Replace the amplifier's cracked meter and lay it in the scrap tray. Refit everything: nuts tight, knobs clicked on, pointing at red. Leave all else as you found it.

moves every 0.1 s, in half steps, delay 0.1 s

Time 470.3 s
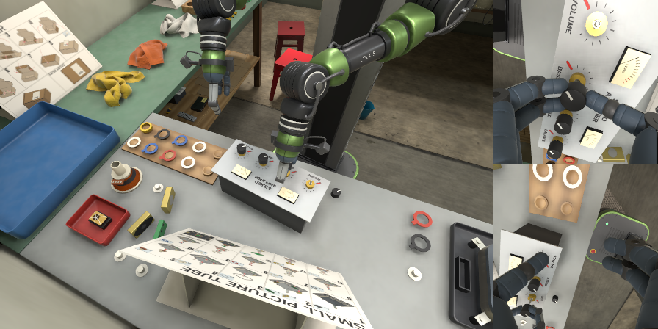C555 R477620387500600500512500599060t500461638i512538639m488537639e527565479 L520640345505599513465514407016t500517628i512484631m488484631e596565399

L500532503
L499528504
L499524504
L500528503
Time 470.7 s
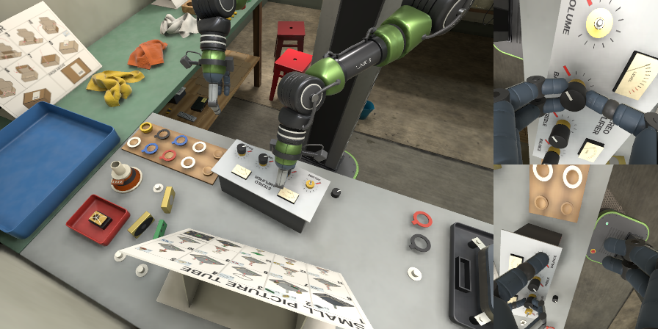C555 R477620387500600500512500599060t500461638i512538639m488537639e527565479 L520644345505599514465515407016t500516628i512483630m488484630e595565398

hold
L500522503t500489494i500511495m500511495
L502510504
L501498506
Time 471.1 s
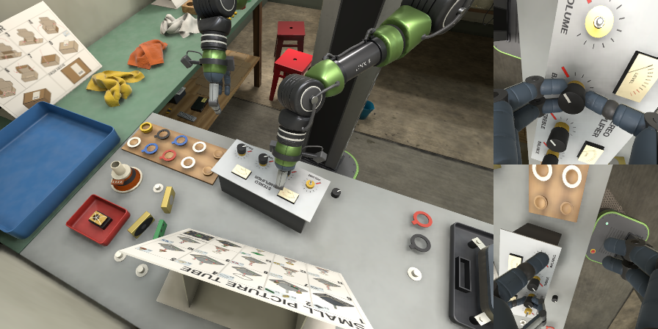C555 R477620388500600500512500599060t500461638i512538639m488537639e526565479 L520646345505599514465515407015t500515626i512483629m488484629e595565397

L501492506
L501488506
hold
hold
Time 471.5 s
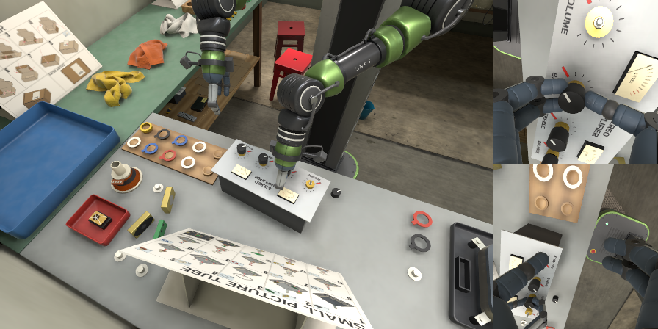C555 R477620387500600500512500599060t500461638i512538639m488537639e526565479 L520645345505599514466515407015t500516627i512483631m488484631e596565398

hold
L500490503500502500500t500492496i500508496m500508496
Lt500497499i500503499m500503499
Lt500501500i500499500m500499500
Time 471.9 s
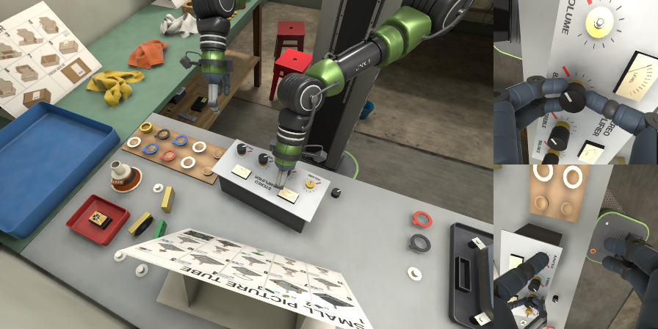C555 R477620387500600500512500599060t500461638i512538639m488537639e527565480 L520645345505599514465515408016t500517628i512483631m488484632e596565398

L500490503500500500500t500502499i500498499m500498499
L500476503t500502499i500496499m500497499
L505462504500498500500t500503499i500496499m500496499
L533458502497494500500t500512501i500488500m500487499
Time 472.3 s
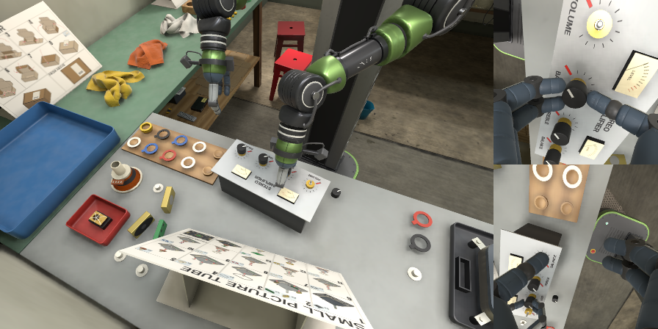C555 R477620387500600500512500599060t500461638i512538639m488537639e527565480 L521641345505599514465515407023t500520628i512480631m488481631e597565399

L570466503494490501500i500490500m500489499
L605482503493484502500t500508501m500492500
L622494504492482501500
L630504502492482501500m500499500
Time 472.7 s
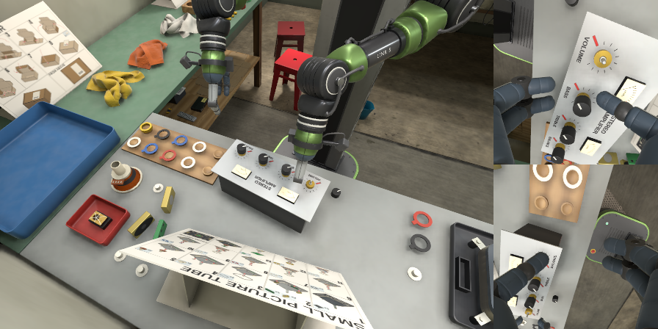C555 R477620387500600500512500599060t500461638i512538639m488537639e527565479 L535636345503599511472511405044t500531629i512470631m488470631e609567406

L630512502492482501500t500500501
L618536503492484501500
L596564504492486501500
L562596504494490501500
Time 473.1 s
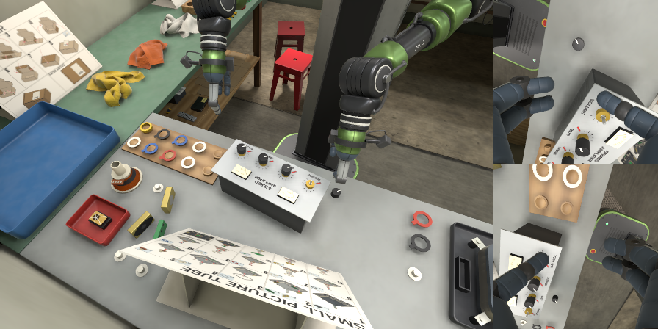C555 R477620387500600500512500599060t500461638i512538639m488537639e527565479 L556641345501600507482507402044t500531630i512470631m488470630e621566416

L535616503496494499500
L510622503
L503616502
L499594504
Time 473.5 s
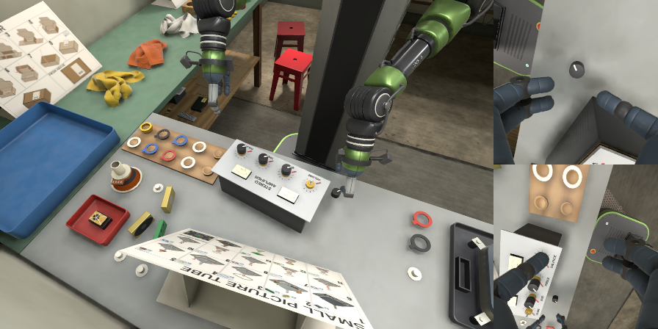C555 R477620387500600500512500599060t500461638i512538639m488537639e526565479 L560661344501600505484505401044t500531630i512470631m488470630e618566414

L499568504
L499538504
hold
hold
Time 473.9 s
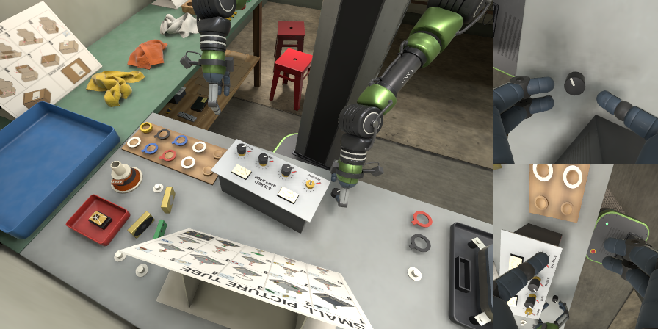C555 R477620387500600500512500599060t500461638i512538639m488537639e526565479 L560670345501600505484505401044t500531630i512470631m488470630e615566411

hold
L498514503t500496500i500504500m500504500
L498528503t500495500i500505500m500505500
L498536503t500495500i500505500m500505500
L500534503t500495500i500505500m500505500
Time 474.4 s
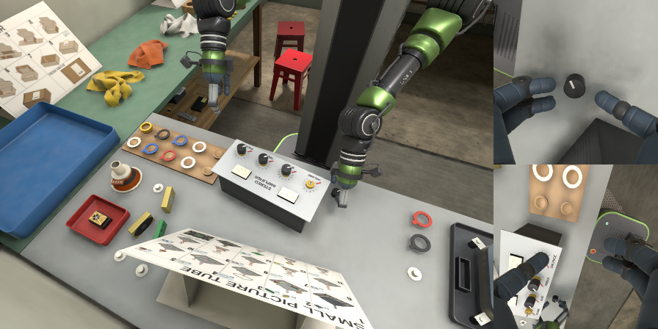C555 R477620387500600500512500599060t500461638i512538639m488537639e526565479 L560672345501600505484505401037t500527630i512473631m488473630e613567409

L500522503t500495500i500505500m500505500
Lt500495500i500505500m500505500
L499504504t500495500i500505500m500505500
Lt500495500i500505500m500505500
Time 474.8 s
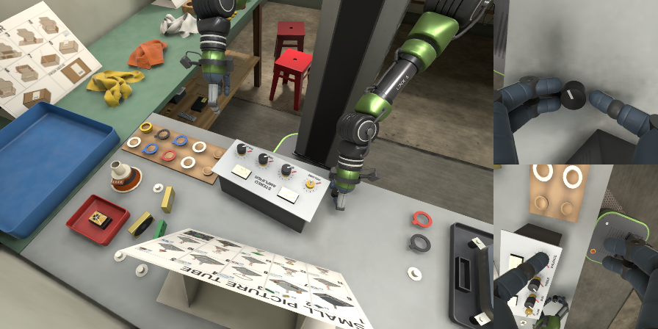C555 R477620387500600500512500599060t500461638i512538639m488537639e526565479 L560676345501600505484505401025t500521630i512479631m488479630e612567408

Lt500495500i500505500m500505500
Lt500499500i500505500m500502500
Lt500497498i500502499m500502499
Lt500492495i500505497m500505497
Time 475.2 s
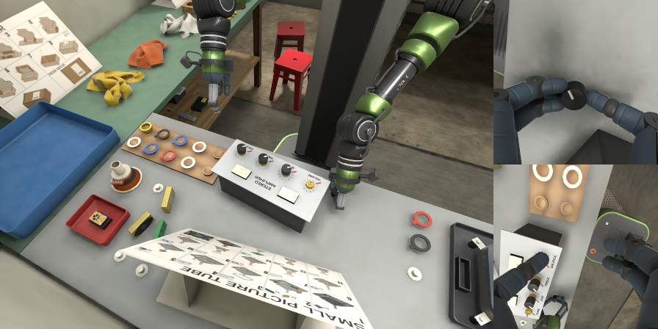C555 R477620387500600500512500599060t500461638i512538639m488537639e526565479 L560676345501600505484505401019t500519630i512483631m488482631e612567408

L500496503t500487491i500508495m500509495
L500486503t500487492i500509495m500510495
L500470503i500510495
L499454504t500489495m500511495
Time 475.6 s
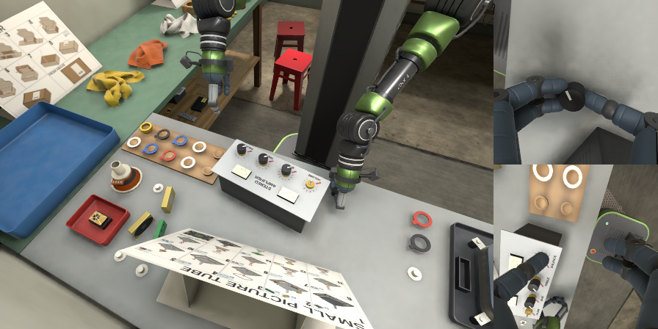C555 R477620387500600500512500599060t500461638i512538639m488537639e526565479 L560674344501600505484505401016t500516627i512483630m488482630e613567409

L498430503
L498408503
L498390503
L498382503
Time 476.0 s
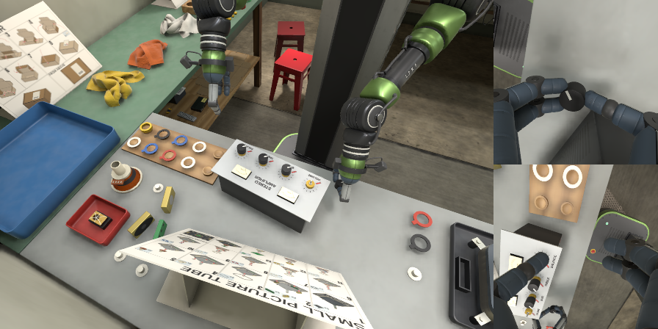C555 R477620387500600500512500599060t500461638i512538639m488537639e526565479 L560659344500600505484505401016t500516627i512483631m488482630e619566415

L486382499501502498500
L470388493501504498500
L439412482501506498500
L413442473500510500500
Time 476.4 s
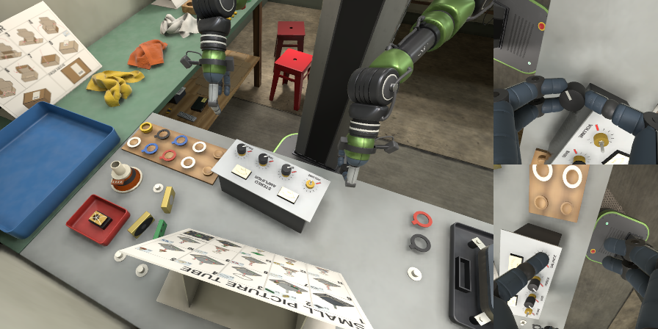C555 R477620387500600500512500599060t500461638i512538639m488537639e526565479 L556640343501600505483505402016t500516627i512483631m488482630e621566416

L397470468500512500500
L398488466500512500500i500511494
L415496474500508500500
L437500481500506500500t500490496
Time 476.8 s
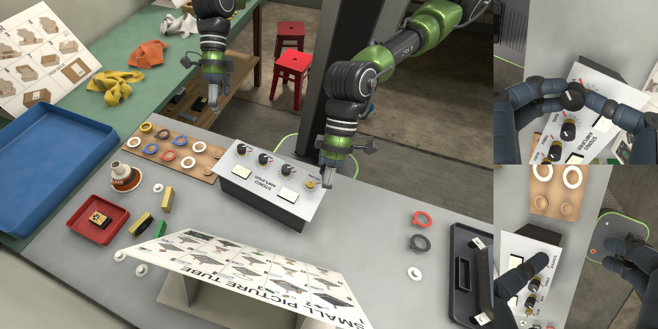C555 R477620387500600500512500599060t500461638i512538639m488537639e526565479 L539637337502600505476505403016t500516627i512483631m488482630e610567406

L466500492
L484500498
hold
hold
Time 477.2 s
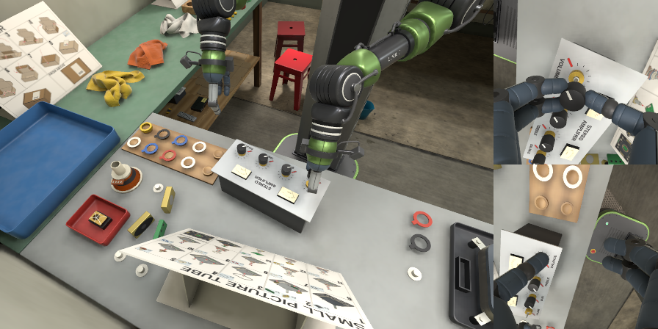C555 R477620387500600500512500599060t500461638i512538639m488537639e527565479 L535636336502600505475505403016t500516628i512483631m488482630e606566404

hold
L499512502507500500500
L502522501514500498500
L502534501515500496500
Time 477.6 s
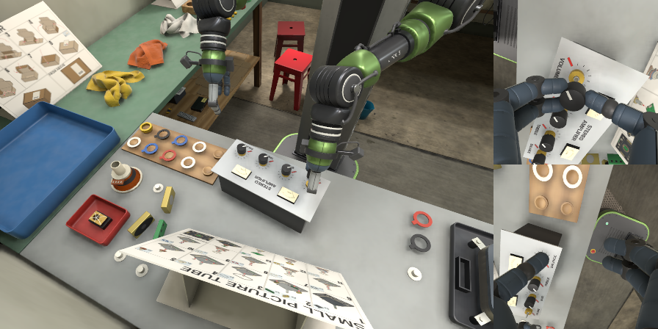C555 R477620387500600500512500599060t500461638i512538639m488537639e527565479 L535638336502600508475509404016t500516628i512483631m488482630e605566403

L502540501
L500540503506500499500
L500536503
L499532504
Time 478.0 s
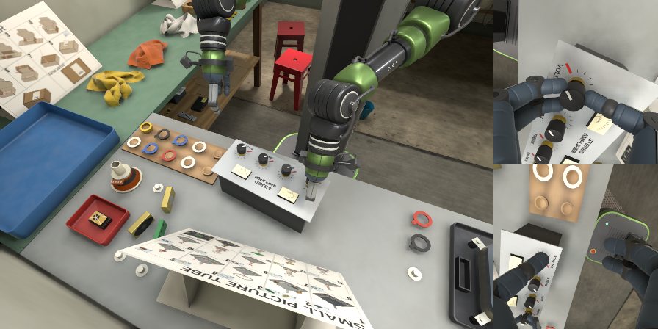C555 R477620387500600500512500599060t500461638i512538639m488537639e527565479 L535644336503599514475514404016t500516628i512483630m488482630e603566400

L499528504
L499528504
L499522504t500489494i500511496m500510496
L499510504
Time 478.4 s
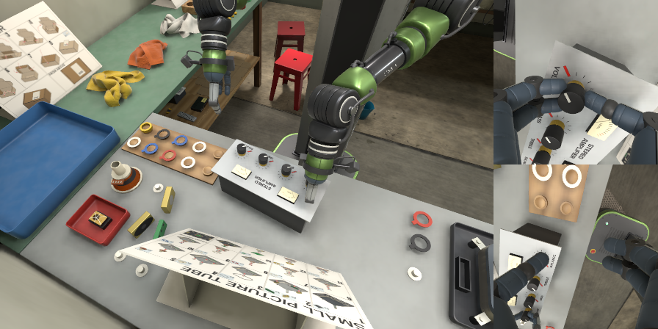C555 R477620388500600500512501599060t500461638i512538639m488537639e526565479 L535646335502599513475514404015t500515627i512483629m488482629e602566400

L501498506
L501492506
L501488506
hold
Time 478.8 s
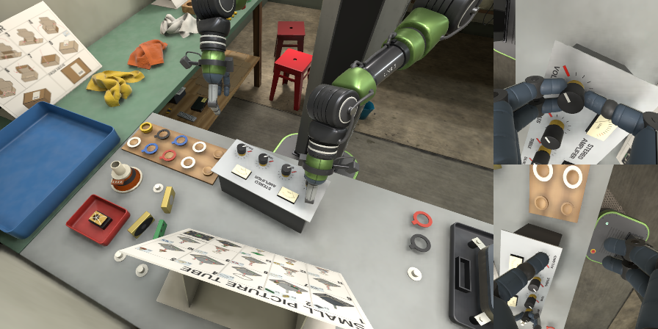C555 R477620387500600500512500599060t500461638i512538639m488537639e526565479 L535645336503599514475514404015t500515627i512483631m488483631e603566400

hold
hold
L500492503498502499500t500491495i500508496m500508496
L500492503498504499500t500497499i500503499m500503499
L500492503500502500500t500501500i500499500m500499500
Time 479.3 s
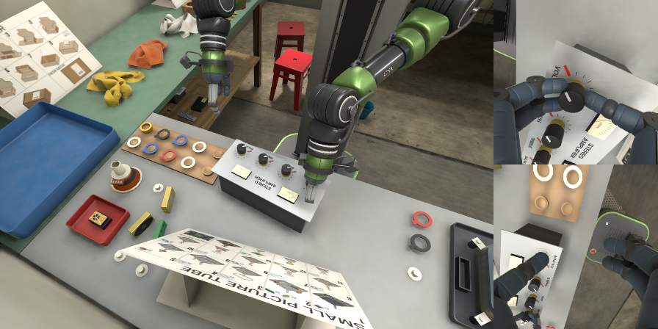C555 R477620387500600500512500599060t500461638i512538639m488537639e527565480 L535645336503599513475514404016t500516628i512483631m488483631e603566400

L499490504500500500500t500502500i500498500m500498500
L499476502500498500500t500502499i500497499m500496499
L502458504t500503499i500496499m500496499
L519438502497494500500t500512500i500488499m500489499
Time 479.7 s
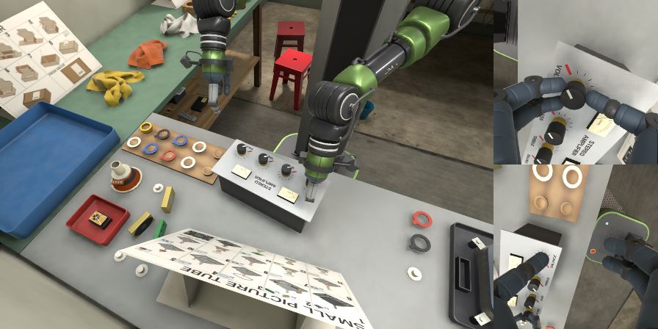C555 R477620387500600500512500599060t500461638i512538639m488537639e527565480 L535642336503599513474514404022t500519628i512480631m488480631e603566401

L542426501494488501500t500520509i500482508m500483508
L571424498490482500500t500516509
L594432500487476500500
L606442499484474501500t500503502
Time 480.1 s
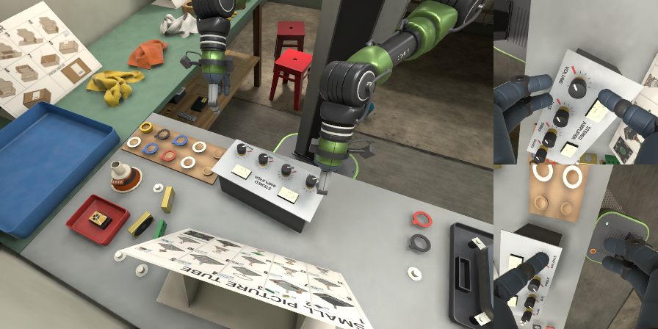C555 R477620387500600500512500599060t500461638i512538639m488537639e527565479 L543630335502600510481510402057t500537636i512463638m488463638e611567407

L603450499484474501500i500499500m500499500
L584460498487478500500
L560470500491484498500
L533484502496490499500
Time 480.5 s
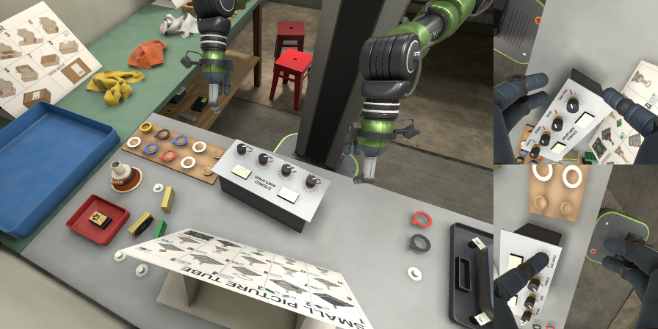C555 R477620387500600500512500599060t500461638i512538639m488537639e526565479 L560621334499600502495502400060t500539637i512462639m488462639e620566416

L513492502
hold
L500500503498500499500
hold
